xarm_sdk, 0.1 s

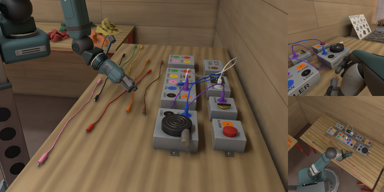R 298 -465 83, 68 -26 -68, -36 -93 0, 7, tips 17 31 106, 18 63 108, 7 43 74. Base. Camera -168 -1152 481, 52 72 -46, 81 -59 0
arm.set_servo_cartesian([297.9, -464.7, 83.0, 180.0, -47.0, -20.9])
arm.set_gripper_position(63)
arm.move_thumb(17.5, 31.1, 106.0)
arm.move_index(18.1, 62.9, 107.7)
arm.move_middle(6.6, 43.4, 74.3)
base.move(0.0, 0.0, 0.0)

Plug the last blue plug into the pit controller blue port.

arm.set_servo_cartesian([298.4, -464.4, 82.4, 180.1, -47.0, -21.0])
arm.set_gripper_position(61)
arm.move_thumb(17.4, 31.3, 106.0)
arm.move_index(18.0, 62.7, 107.7)
arm.move_middle(6.6, 43.5, 74.4)
base.move(47.9, 0.0, 0.1)
